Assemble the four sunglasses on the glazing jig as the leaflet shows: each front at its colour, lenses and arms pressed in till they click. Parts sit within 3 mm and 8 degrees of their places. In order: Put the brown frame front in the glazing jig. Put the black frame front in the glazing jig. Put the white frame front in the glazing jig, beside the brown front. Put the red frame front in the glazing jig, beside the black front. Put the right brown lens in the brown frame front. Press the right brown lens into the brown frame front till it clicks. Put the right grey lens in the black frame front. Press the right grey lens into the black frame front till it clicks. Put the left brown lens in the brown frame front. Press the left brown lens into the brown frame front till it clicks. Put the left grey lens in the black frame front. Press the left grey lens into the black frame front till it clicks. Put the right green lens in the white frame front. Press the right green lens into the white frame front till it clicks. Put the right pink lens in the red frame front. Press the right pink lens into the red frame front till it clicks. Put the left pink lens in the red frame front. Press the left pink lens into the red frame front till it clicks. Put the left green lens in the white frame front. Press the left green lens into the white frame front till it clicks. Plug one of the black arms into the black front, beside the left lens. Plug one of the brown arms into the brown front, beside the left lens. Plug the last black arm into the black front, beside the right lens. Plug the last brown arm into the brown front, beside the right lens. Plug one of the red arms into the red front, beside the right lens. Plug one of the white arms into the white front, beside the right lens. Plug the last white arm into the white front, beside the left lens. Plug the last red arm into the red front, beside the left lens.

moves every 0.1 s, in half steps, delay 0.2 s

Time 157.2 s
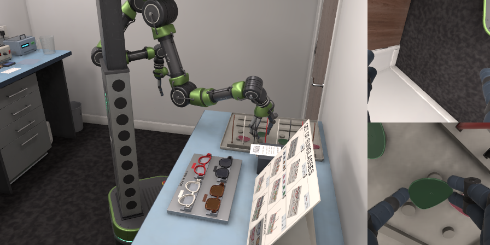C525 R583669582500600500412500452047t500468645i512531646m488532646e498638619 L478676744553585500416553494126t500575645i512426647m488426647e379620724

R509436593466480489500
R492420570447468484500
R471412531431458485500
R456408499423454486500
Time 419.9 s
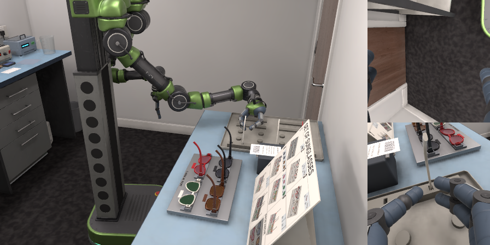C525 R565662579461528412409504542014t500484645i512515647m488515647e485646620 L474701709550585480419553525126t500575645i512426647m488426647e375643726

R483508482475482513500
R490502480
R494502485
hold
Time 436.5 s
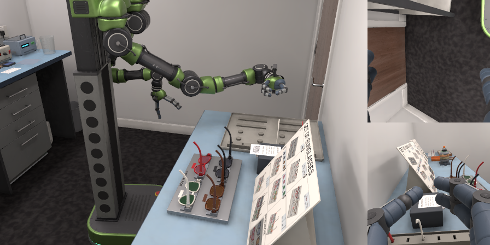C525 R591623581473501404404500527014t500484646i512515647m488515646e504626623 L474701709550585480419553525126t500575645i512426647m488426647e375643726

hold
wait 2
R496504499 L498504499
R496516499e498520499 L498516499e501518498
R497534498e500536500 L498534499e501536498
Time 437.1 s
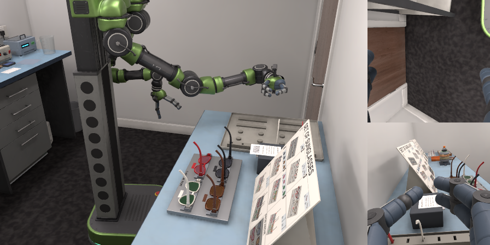C525 R591623580473501404404500527014t500484646i512515647m488515646e504627623 L474701709550585480419553525126t500575645i512426647m488426647e375643726

R498552499e500550500 L498552499e501552498
R498564499e500556500 L498564499e501558498
R498566499e500558500 L498568499e501558498
R497562500e500558500 L497564500e501558498
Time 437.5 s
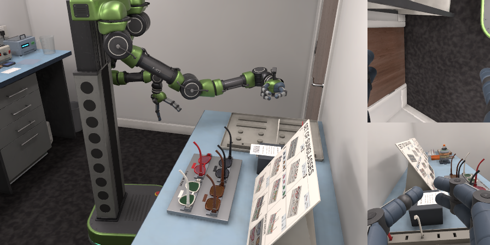C525 R590629580473501404404500527014t500484646i512515647m488515646e504633623 L474707709550584480419553525126t500575645i512426647m488426647e375649726

R497558500e500558500 L497560500e501558498
R497556500e500558500 L497556500e501558498
R498556499e500558500 L498556499e503560500
R498556499e500558500 L498556499e503560500
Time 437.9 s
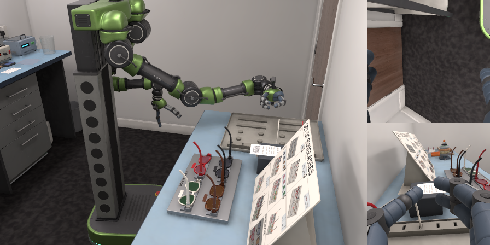C525 R590639580473501404404500527014t500484646i512515647m488515646e504643623 L474717709550584480419553525126t500575645i512426647m488426647e375659726

R498556499e500558500 L500556500e503560500
R497554498e500558500 L500554500e503560500
R497546498e500556500 L498546499e501558498
R498532499e500544500 L498532499e500546500
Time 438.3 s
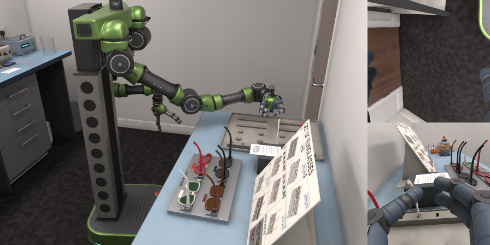C525 R591648580473501404404500527014t500484646i512515647m488515646e504652623 L474727709550585480419553525126t500575645i512426647m488426647e375668726

R497516500
hold
hold
hold
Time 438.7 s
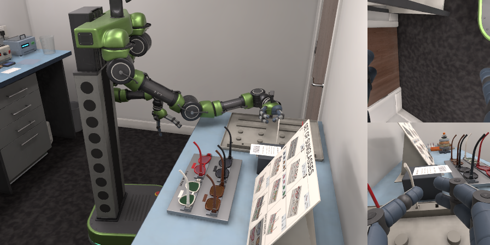C525 R590654580473501404404500527014t500484646i512515647m488515646e504658623 L474732709550584480419553525126t500575645i512426647m488426647e375674726

hold
R504510485
R512522471
R519538452
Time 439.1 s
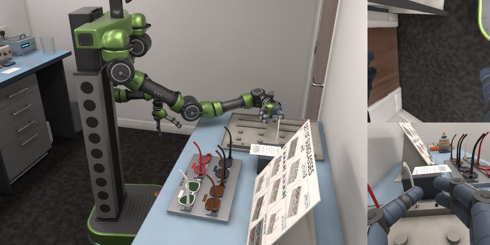C525 R591654580473501404404500527014t500484646i512515647m488515646e504658623 L474732709550584480419553525126t500575645i512426647m488426647e375674726

R526548440
R525546441
R519536452
R510522470
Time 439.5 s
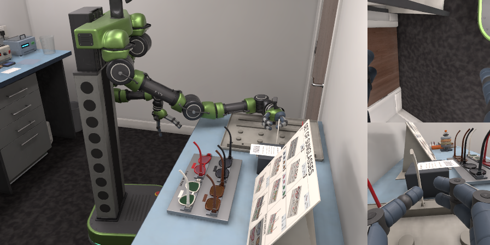C525 R594661572473501404404499527014t500484646i512515647m488515646e507653619 L474732709550585480419553525126t500575645i512426647m488426647e375674726

hold
hold
hold
hold
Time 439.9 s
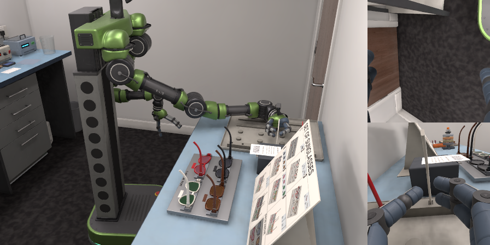C525 R596664568473501404404500527014t500484646i512515647m488515646e509651617 L474732709550585480419553525126t500575645i512426647m488426647e375674726

R496498489501498498500
R491498478500496497500
R488496466501496496500
R485496461
R486496462
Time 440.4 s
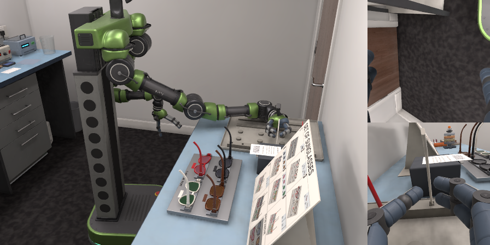C525 R595664565474502403403501526014t500484646i512515647m488515646e507654616 L474732709550585480419553525126t500575645i512426647m488426647e375674726

R489500469498500499500
R493498480
hold
hold
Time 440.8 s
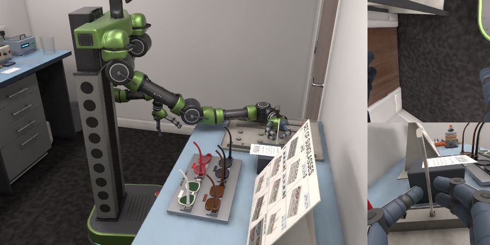C525 R594664560475502403403502525014t500484646i512515647m488515646e505658613 L474732709550585480419553525126t500575645i512426647m488426647e375674726

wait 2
Rt500505500i500495500m500496500
hold
Rt500505500i500495500m500496500
Rt500505500i500495500m500496500
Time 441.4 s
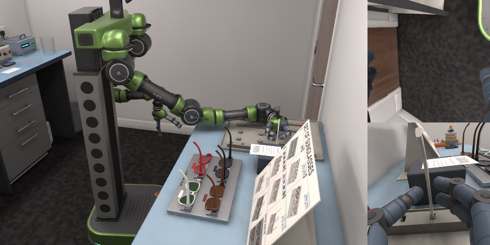C525 R594663560475502403403502525010t500486646i512513647m488514646e505658613 L474732709550585480419553525126t500575645i512426647m488426647e375674726

Rt500505500i500495500m500496500
Rt500505500i500495500m500496500
Rt500502499i500498499m500500501
Rt500505498i500496498m500498499
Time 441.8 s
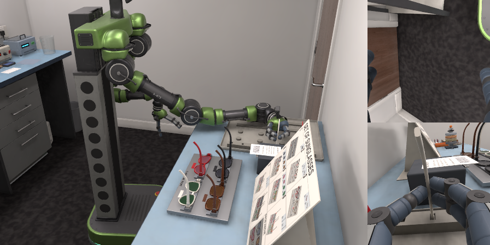C525 R594663560475502403403502525001t500491646i512509647m488510647e505658613 L474732709550585480419553525126t500575645i512426647m488426647e375674726

Rt500508495i500493496m500495497
Rt500511495i500491496m500492496
Rt500510495m500493497
hold
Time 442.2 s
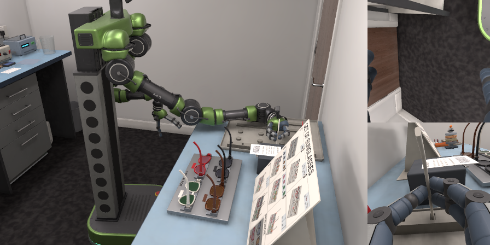C525 R594663560475502403403502525000t500492645i512508647m488509646e505658613 L474732709550585480419553525126t500575645i512426647m488426647e375674726

hold
hold
hold
R498498503
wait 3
R499490502
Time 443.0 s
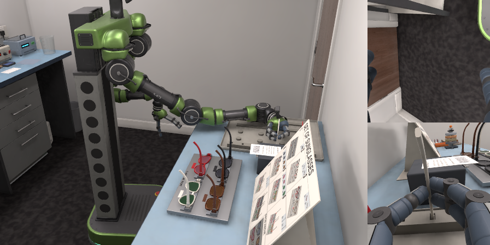C525 R594663560475502403403502525000t500492645i512508647m488509646e505658613 L474732709550585480419553525126t500575645i512426647m488426647e375674726

R498480503
R499468504
R498462506
R498460503
R498460503
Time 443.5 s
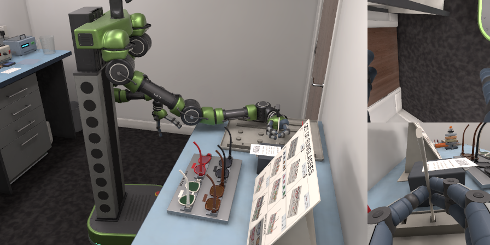C525 R594661560475502403403502525000t500492645i512508647m488509646e505658613 L474732709550585480419553525126t500575645i512426647m488426647e375674726

R499470502
hold
R497492500
hold
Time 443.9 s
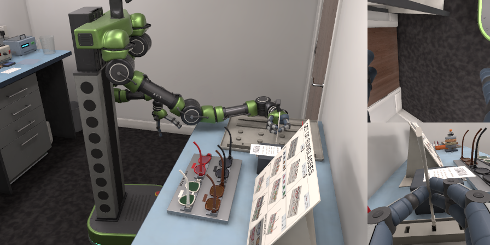C525 R594655561475502403403502525000t500492645i512508647m488509646e505658614 L474732709550585480419553525126t500575645i512426647m488426647e375674726

hold
hold
R503494520
R509486537501500498500
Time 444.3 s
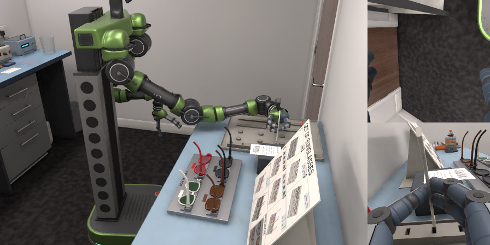C525 R594655561475502403403502525000t500492645i512508647m488509646e505658614 L474732709550585480419553525126t500575645i512426647m488426647e375674726

R509466535500502493500
R503442512502504484500
R488414463502506474500
R475394418504506465500
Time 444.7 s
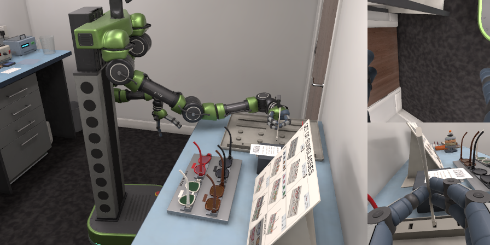C525 R595651565474503403404505526000t500492645i512508647m488509646e507655616 L474732709550585480419553525126t500575645i512426647m488426647e375674726

R464382386503504460500
R455378375503502457500
R449376373500498457500
R446376373499494456500
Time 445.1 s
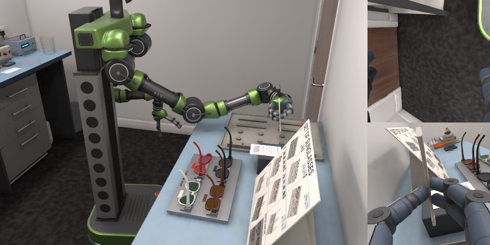C525 R591633551473511404407524529000t500492645i512508647m488509646e507655609 L474732709550585480419553525126t500575645i512426647m488426647e375674726

R441376374494492455500
R439378372491490455500
R438380374489486456500t500508497m500492497
R436382373484484455500
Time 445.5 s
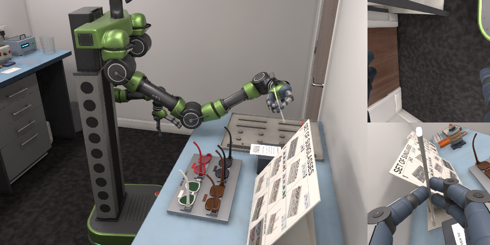C525 R583614530480516403415546525000t500492645i512508647m488509646e505657598 L474732709550585480419553525126t500575645i512426647m488426647e375674726

R435386372480480454500
R434390369477478455500
R431392366473476454500
R427394365470472454500
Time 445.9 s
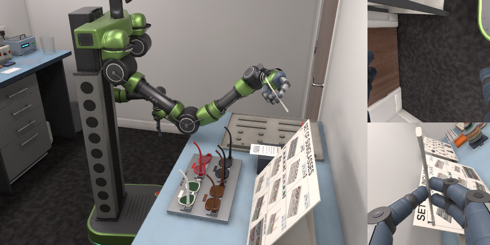C525 R573596509493510401427568512000t500492645i512508647m488509646e502658586 L474732709550585480419553525126t500575645i512426647m488426647e375674726

R421398366464468455500
R417404368462466458500
R417420385463466466500
R420436403465466476500
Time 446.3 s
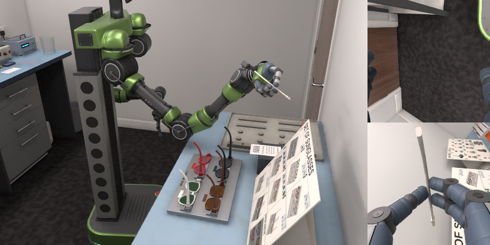C525 R562579487510492401447584488000t500492645i512508647m488508646e495659571 L474732709550585480419553525126t500575645i512426647m488426647e375674726

R421446419466466482500
R405464430462462491500
R382488434459456501500
R367528453457454517500
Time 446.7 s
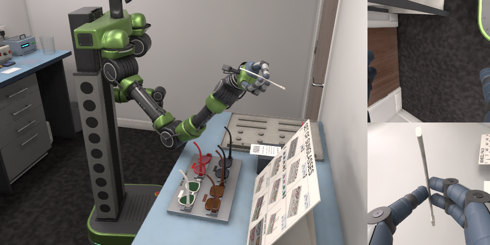C525 R550569472526472408462585463000t500492645i512508647m488508646e484661558 L474732709550585480419553525126t500575645i512426647m488426647e375674726

R365566479460456532500
R378602507464462543500
R394624527469468550500
R408634540475472552500
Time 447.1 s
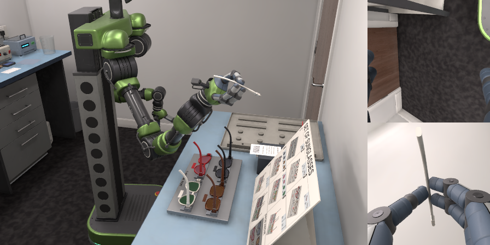C525 R530577467551458425464569437000t500492645i512508647m488508646e463670552 L474732708550585480419553526126t500575645i512426647m488426647e375674726

R416636547478476551500
R420638552480478553500
R423636557481478551500
R428636561483478552500
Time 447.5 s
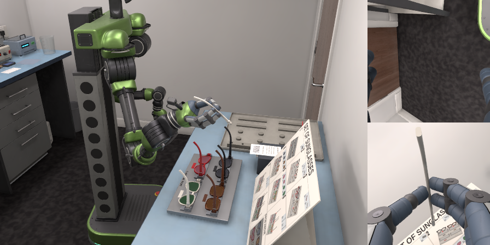C525 R517598474571466439457549424000t500492645i512508647m488508646e447680558 L474732709550585480419553525126t500575645i512426647m488426647e375674726

R432634566484478551500
R438632571485478552500
R444632576485478552500
R455630584485478552500
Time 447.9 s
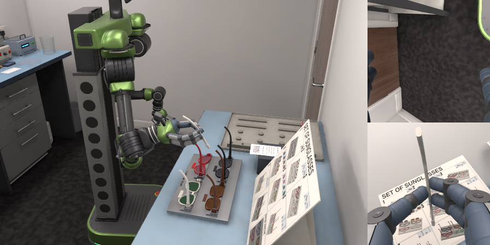C525 R505621484585483450456529415000t500492645i512508647m488508646e437686565 L474732709550585480419553526126t500575645i512426647m488426647e375674726

R468628591484476551500
R494610584486478545500
R522590563489482534500
R544562534493488522500
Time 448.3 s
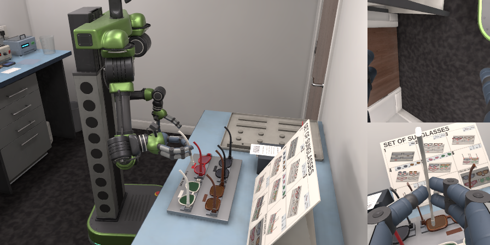C525 R500642497592504461461510409000t500492645i512508647m488508646e433690573 L474732709550584480419553526126t500575645i512426647m488426647e375674726

R550540511
R538520499
R522508497
hold
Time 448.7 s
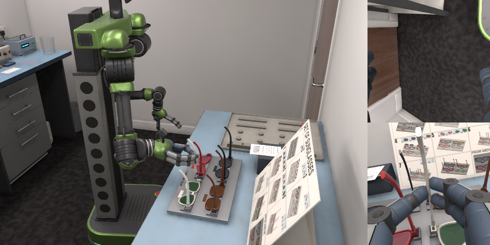C525 R506651501593511466465504406000t500492646i512508647m488508646e435691575 L474732709550585480419553525126t500575645i512426647m488426647e375674726

hold
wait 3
R500498503
hold
hold
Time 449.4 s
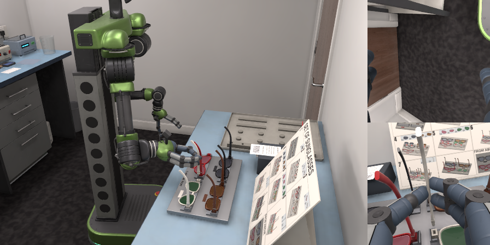C525 R508651501593512466465504406000t500492646i512508647m488508646e435691575 L474732709550584480419553525126t500575645i512426647m488426647e375674726

R502510504499496502500
R502520504497494500500
R502528504497494500500
R500528503
R500524503
R499520502
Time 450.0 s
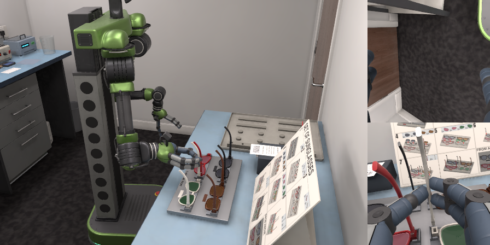C525 R508654501594512468468503405000t500492646i512508647m488508646e435691576 L474732709550584480419553525126t500575645i512426647m488426647e375674726

hold
hold
hold
Rt500512495i500489496m500491496
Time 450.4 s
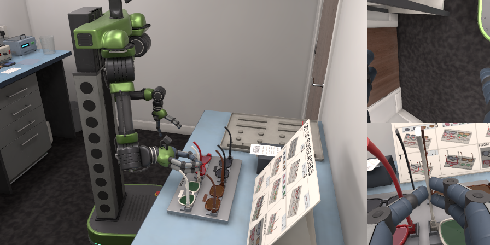C525 R508657501594511468468502405000t500492646i512508647m488508646e435691577 L474732709550584480419553525126t500575645i512426647m488426647e375674726

R500502503t500520489i500483491m500484492
R500506503t500526484i500478488m500479489
R500514503
R500520500m500479489
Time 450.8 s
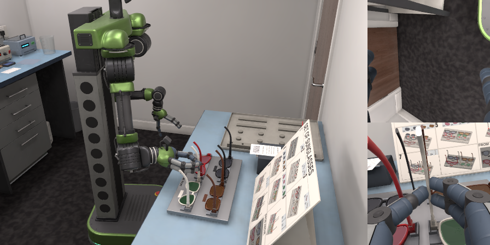C525 R508657501594511468468502405000t500493645i512507647m488508646e435691577 L474732709550584480419553525126t500575645i512426647m488426647e375674726

R500526500
R501532498
R501536498t500525484m500480490
R502536497
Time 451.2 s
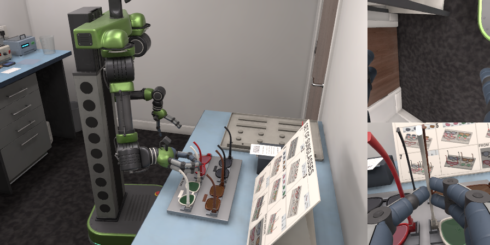C525 R508658502594510468468501405000t500493645i512507646m488508646e435692578 L474732709550584480419554525126t500575645i512426647m488426647e375674726

hold
R504512498
R504502498
R504500498 L501500498
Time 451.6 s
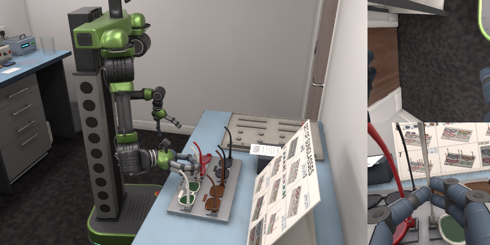C525 R508660502594510468468501405000t500494644i512508647m488508646e434692578 L474732709550584480419554525126t500575645i512426647m488426647e375674726

hold
hold
hold
Rt500519490i500483492m500485493
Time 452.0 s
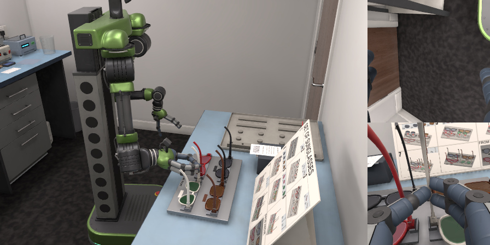C525 R508659501594511468468502405000t500494644i512508647m488509646e435692578 L474732709550584480419553525126t500575645i512426647m488426647e375674726

R501500498t500507497i500494498m500495498
Rt500499500i500501500m500501500
Rt500498500i500502500m500502500
Rt500497500i500503500m500503500
R499498502t500497500i500504500m500504500
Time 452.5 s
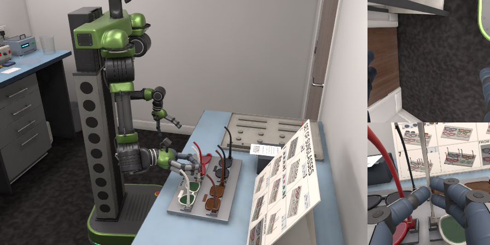C525 R508659501594512468468502405001t500492645i512510647m488510646e435692578 L474732709550584480419553525126t500575645i512426647m488426647e375674726

R488494506t500494500i500505499m500504500
R474492510t500494500
R459490517t500496501
R451488518t500498501i500501500
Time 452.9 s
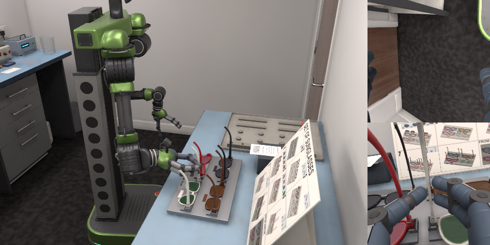C525 R507659501594512468468502405009t500487645i512514647m488514646e434692578 L474732709550585480419553525126t500575645i512426647m488426647e375674726

R448480518500498497500
R451466515498498493500
R460436510495498484500
R472404501494500472500
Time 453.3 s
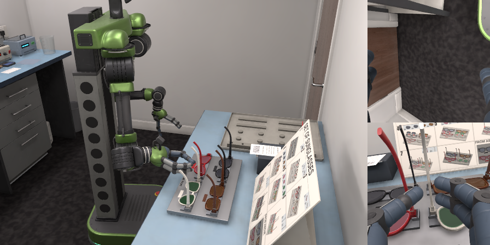C525 R500657504594511469468503405014t500484645i512515646m488515646e432693580 L474732709550584480419553525126t500575645i512426647m488426647e375674726

R490372490491502463500
R509354482490504457500
R534346473490506454500
R553348467491508455500
